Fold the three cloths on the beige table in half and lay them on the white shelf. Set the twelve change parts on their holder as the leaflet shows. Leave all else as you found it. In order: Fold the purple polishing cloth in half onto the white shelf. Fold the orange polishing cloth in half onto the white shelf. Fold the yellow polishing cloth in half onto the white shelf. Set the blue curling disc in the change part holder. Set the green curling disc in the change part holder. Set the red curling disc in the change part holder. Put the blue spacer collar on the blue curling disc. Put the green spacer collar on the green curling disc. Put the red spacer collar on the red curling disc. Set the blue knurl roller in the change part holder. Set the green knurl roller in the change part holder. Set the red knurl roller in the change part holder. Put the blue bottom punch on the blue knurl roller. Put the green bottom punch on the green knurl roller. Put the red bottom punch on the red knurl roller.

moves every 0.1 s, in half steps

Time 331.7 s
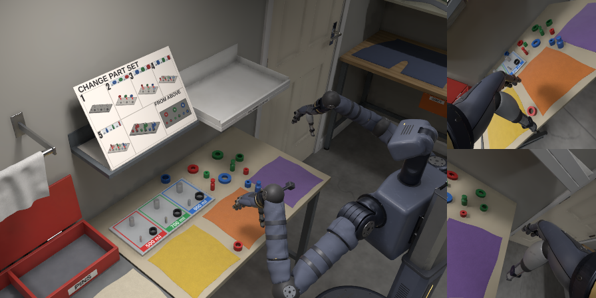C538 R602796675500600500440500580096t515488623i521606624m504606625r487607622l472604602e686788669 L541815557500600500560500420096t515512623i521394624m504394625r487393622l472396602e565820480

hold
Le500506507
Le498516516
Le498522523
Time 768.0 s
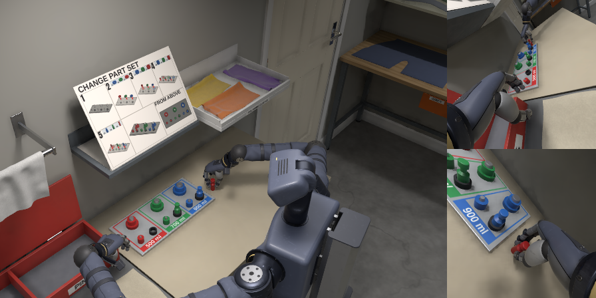C538 R504846633500600500406500534012t514531624i525557626m506559626r490541559l479540553e607792626 L425825514509597524467526409050t515486624i523421625m506420625r490460566l479461559e457784419

hold
Rr499501498l500501498
hold
hold
R501490498
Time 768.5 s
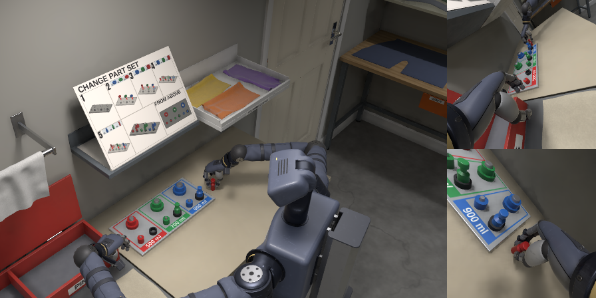C538 R504846632500600500406500534012t514531624i525557626m507559625r490542556l478542551e607792626 L425825514509597524467526409050t515486624i523421625m506420625r490460566l479461559e457784419

R501478498
R500466500
R501458496
R510456467498494499500
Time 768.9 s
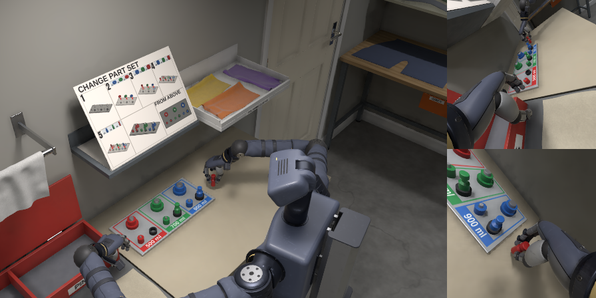C538 R504838631500600500406500534012t514531624i525557626m507559625r490542556l478542551e608790626 L425825514509597524467526409050t515486624i523421625m506420625r490460566l479461559e457784419

R515458436500488500500
R507472420500488500500
R492486414501490498500t503514496r500501500e479506504
R472494414498490499500t503515496i497492497e455520506
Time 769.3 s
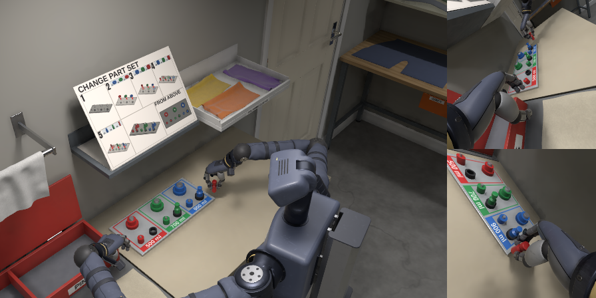C538 R504833614500600500403500526012t515531625i525557626m507559625r490542556l478542551e607789627 L425825514509597524467526409050t515486624i523421625m506420625r490460566l479461559e457784419

R460496417498492499500e438532506
R452500421500492500500
R445498426500492500500
R441498428500492500500
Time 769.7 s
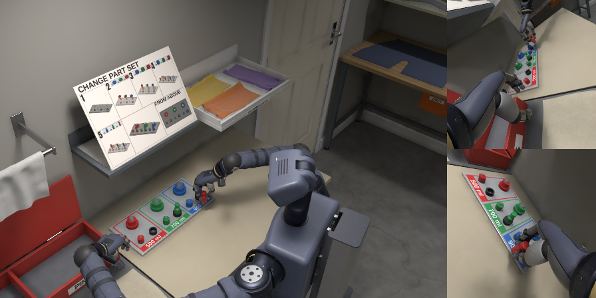C538 R493833597500600500402500520012t515531625i524558626m506559625r490543556l478542551e591797627 L425825514509597524467526409050t515486624i523421625m506420625r490460566l479461559e457784419

R440498430500492500500
R442500431500492500500
R443500430500494500500
R440500430500494500500e412514474
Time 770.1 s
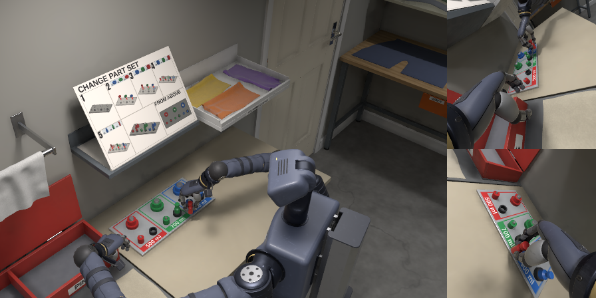C538 R480833581501600500401501514012t515531625i524558626m506559625r490543556l478542551e571804623 L425825514509597524467526409050t515486624i523421625m506420625r490460566l479461559e457784419

R438498433499492502500
R432498441499492502500
R424500451502494501500
R419500462502494501500
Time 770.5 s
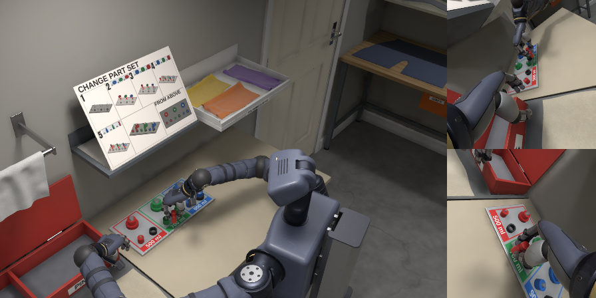C538 R464833569500600500400500509012t515531625i524558626m506559625r490543556l478542551e553805615 L425825514509597524467526409050t515486624i523421625m506420625r490460566l479461559e457783419

R417502468500492500500
R414510478499494502500
R420516490500494503500
R451520498
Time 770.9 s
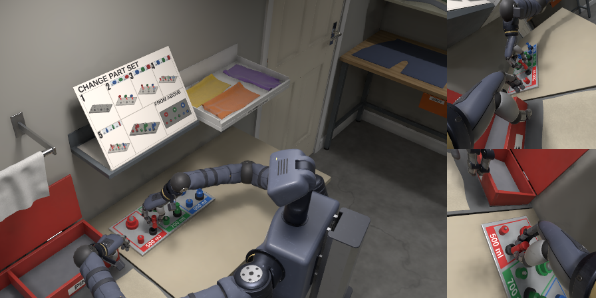C538 R447835565501600500400501504012t515531625i524558626m506559625r490543556l478542551e539805606 L425826514509597524467526409050t515486624i523421625m506420625r490460566l479461559e457783419

R483518502
R500512503
R503508502
hold
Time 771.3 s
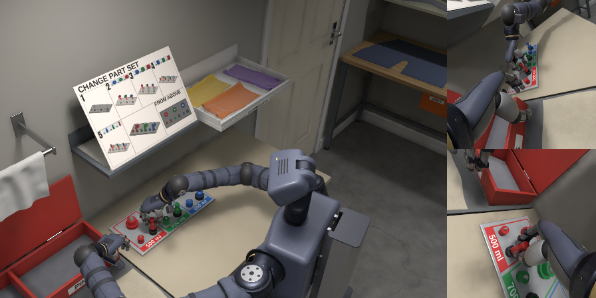C538 R446838565500600500400500504012t515531625i524558626m506559625r490543556l478542551e538806605 L425825514509597524467526409050t515486624i523421625m506420625r490460566l479461559e457783419

R500504500
hold
hold
hold
R502500501497500500500
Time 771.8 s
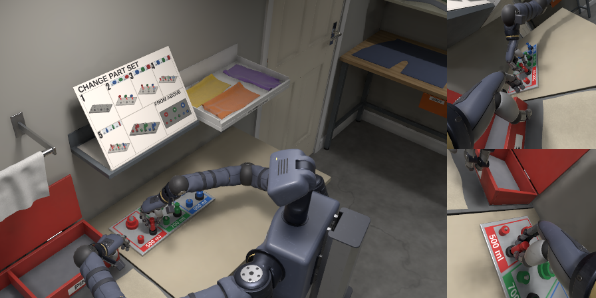C538 R446838565500600500400500504012t515531625i524558626m506559625r490543556l478542551e538806605 L425825514509597524467526409050t515486624i523421625m506420625r490460566l479461559e457783419

R500500503494500501500
R500502503t501514496i499491497m499495498
R502506501
R500506500
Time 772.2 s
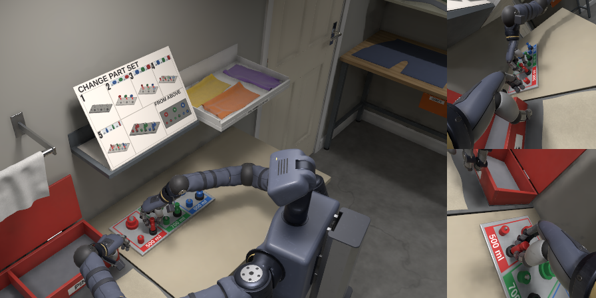C538 R446839565500600498400500504012t515531625i525558626m506559625r490543556l478542551e539807605 L425825514509597524467526409050t515486624i523421625m506420625r490460566l479461559e457783419

R500504500
R501504498
R501506498
R500508500
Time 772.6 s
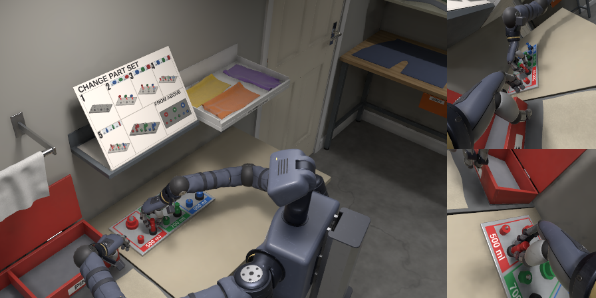C538 R446840565500600498400500504012t515531625i525557626m506559625r490543556l478542551e539808605 L425825514509597524467526409050t515486624i523421625m506420625r490460566l479461559e457783419

R500510500
R500510500e503500502
R500510500e503500502
R500508500e502502501
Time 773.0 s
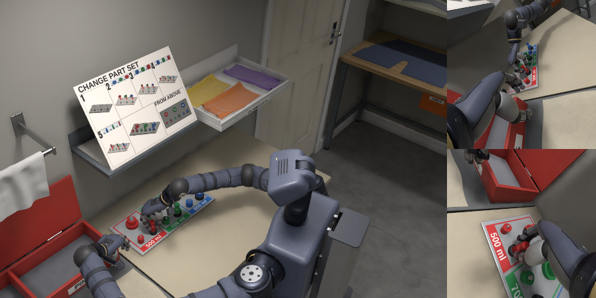C538 R446843565500600498400500504012t515531625i525557626m506559625r490543556l478542551e540808605 L425825514509597524467526409050t515486624i523421625m506420625r490460566l479461559e457783419

R500508500
R500504500
hold
R500504500
hold
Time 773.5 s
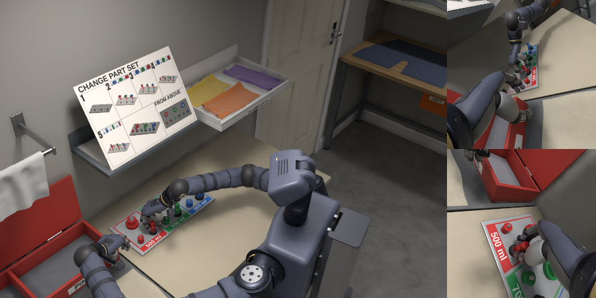C538 R446843565499600498400500504012t515531625i525558626m506559625r490543556l478542551e540809605 L425825514509597524467526409050t515486624i523421625m506420625r490460566l479461559e457784419

hold
R500502500t501507498i499496499m500497499
R500500500t500499500i500499500m500499500
Rt500498500i500501500m500502500
Rt500498500i500503500m500503500
Rt500497500i500504500m500504500
Rt500493500i499511499m500508500r500499502l500499501
Rt501487500i499517499m500515500r500498504l501497503
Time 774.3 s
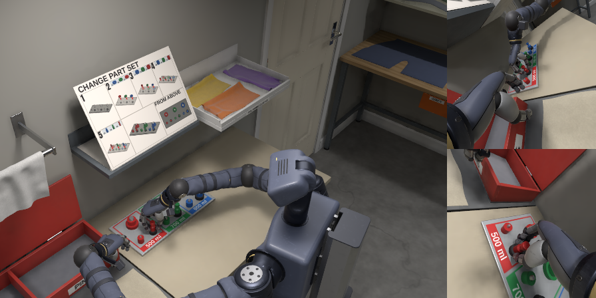C538 R446844565500600498400500504020t514527625i525561626m506563626r490543556l478542551e540809605 L425825514509597524467526409050t515486624i523421625m506420625r490460566l479461559e457784419

Rt501491500r500499503l501498505
Rr500499506
Ri499502500m501502500l500500502
R502498501r500499505l500500502
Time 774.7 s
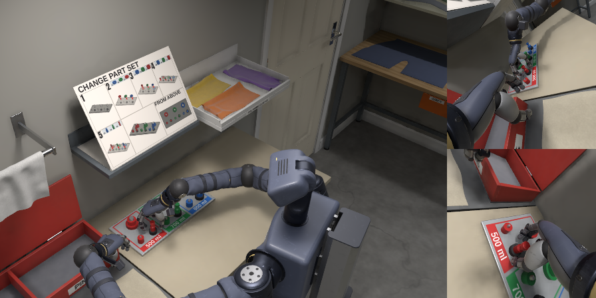C538 R446843565500600498400500504045t515517625i524577625m506577626r490541563l479539556e540809605 L425825514509597524467526409050t515486624i523421625m506420625r490460566l479461559e457784419

R502488501r500500502
R500476500r500500502l500500502
R500464500
R500456500l501500502
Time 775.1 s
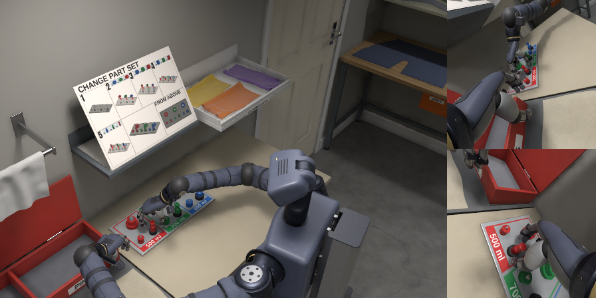C538 R446839565500600498400500504045t515517625i523577625m507577626r490540566l478539558e539807606 L425825514509597524467526409050t515486624i523421625m506420625r490460566l479461559e457784419

R500452500
R506452502
R535454514500506500500
R568460526500512500500
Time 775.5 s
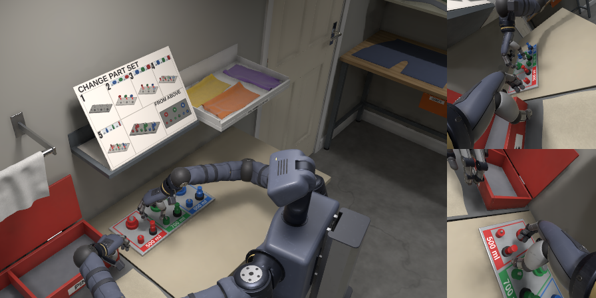C538 R449828566499600498400499506045t515517625i523577625m507577626r490540566l479539559e539803608 L425826514509597524467526409050t515486624i523421625m506420625r490460566l479461559e457784419

R584464531500514500500e556488545
R586466532501514498500e558484543
R586468532501512498500e558484539
R584470531500512497500
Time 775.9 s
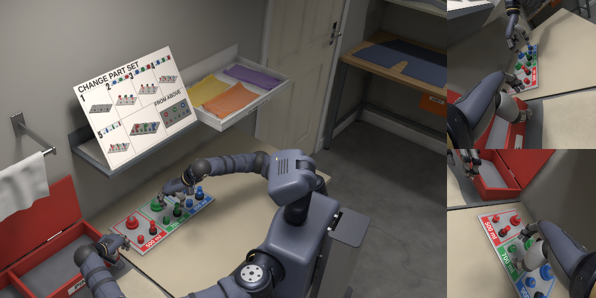C538 R468821573499600499401499516045t515517625i523577625m507577626r490540566l479539559e552800617 L425825514509597524467526409050t515486624i523421625m506420625r490460566l479461559e457784419

R586472532500514497500
R588476533501514498500
R590480533501514498500
R588484533500514497500
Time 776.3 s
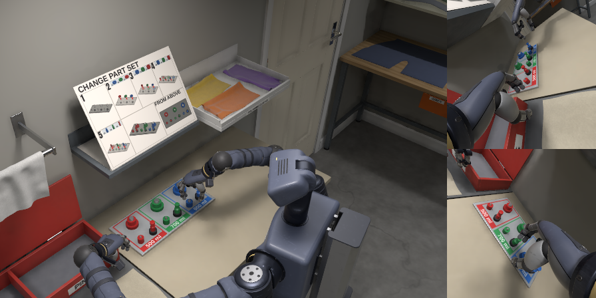C538 R487815580499600499403499526045t515517625i523577625m507577626r490540566l479539559e568797624 L425825514509597524467526409050t515486624i523421625m506420625r490460566l479461559e457784419

R578488529500512497500
R566492525501510498500
R548494519501508498500
R532496511500506497500
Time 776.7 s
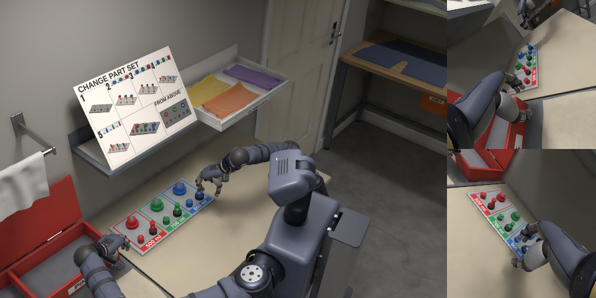C538 R501813586499600500406499534045t515517625i523577625m507577626r490540566l479539559e582794628 L425825514509597524467526409050t515486624i523421625m506420625r490460566l479461559e457784419

R515500506
hold
R500500500
hold
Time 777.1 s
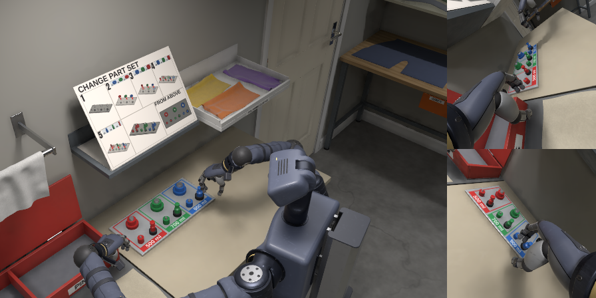C538 R503813587500600500406500535045t515517625i523577625m507577626r490540566l479539559e584793628 L425825514509597524467526409050t515486624i523421625m506420625r490460566l479461559e457784419

Rt500496500i500503500m500504500 L502498497t500504500i500496500m500496500
Rt500488500i500512500m500512500 L514486488t500513500i500487500m500488500
Rt500480500i500520500m500520500 L526472479t500520500i500480500m500480500
Rt500476498i500523499m500524499 L532466474t500522499i500480499m500478500
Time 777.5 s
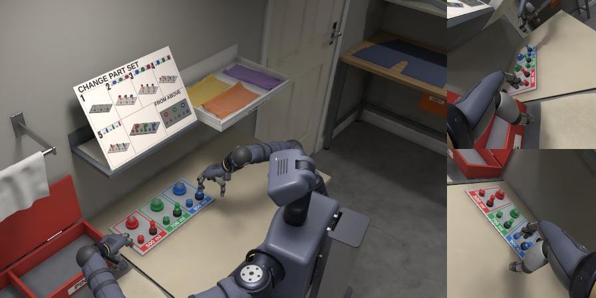C538 R503813587500600500406500535077t515501625i523593626m507593626r490540566l479539559e584793628 L429822511508597524467526409083t515502625i524403626m506404626r490460566l479461559e458782415

Rt500482498i500516499m500518500 L533464472
Ri500508498 L530464473i500494499
Rm500503500 L529468474
Ri500501500 L519482484
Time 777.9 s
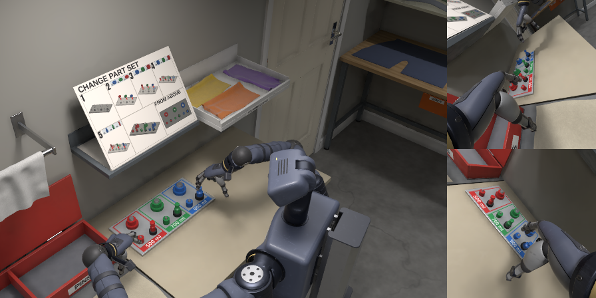C538 R503813587500600500406500535096t515488623i524605624m507606626r490540566l479539559e584793628 L435815506508597524467526409096t515512623i524394624m506394625r490460566l479461559e462780407

hold
hold
hold
hold
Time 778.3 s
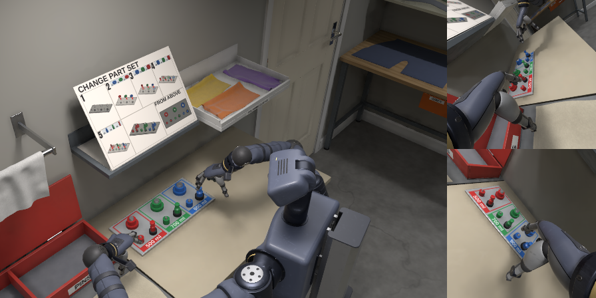C538 R503813587500600500406500535096t515488623i524606624m507606626r490540566l479539559e584793628 L436814505509597524467526409096t515512623i524394624m506394625r490460566l479461559e463779407

hold
hold
hold
hold
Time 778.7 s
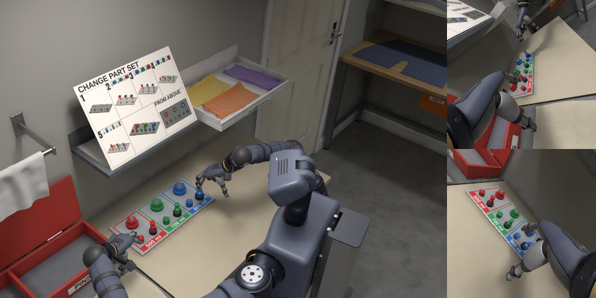C538 R503813587500600500406500535096t515488623i524606624m507606626r490540566l479539559e584793628 L436814505509597524467526409096t515512623i524394624m506394625r490460566l479461559e463780407

hold
hold
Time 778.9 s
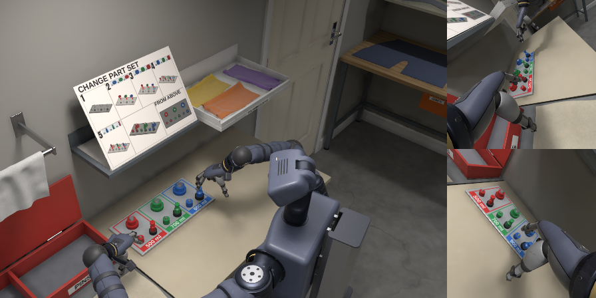C538 R503813587500600500406500535096t515488623i524606624m507606626r490540566l479539559e584793628 L436814505509597524467526409096t515512623i524394624m506394625r490460566l479461559e463780407

hold
hold
hold
hold
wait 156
done
